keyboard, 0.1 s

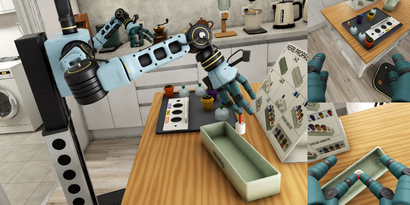R 202 314 638, 49 84 -21, -41 1 -91, 75, tips 19 -45 131, 19 45 131, -19 9 131, -19 -9 131. L -96 246 1500, 50 66 -56, -72 -3 -69, 112, tips 19 66 131, 19 -66 131, -19 -66 131, -19 66 131. Camera 1385, -6 39 92, 99 15 0

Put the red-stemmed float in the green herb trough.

R> d3 f9 s21 e2
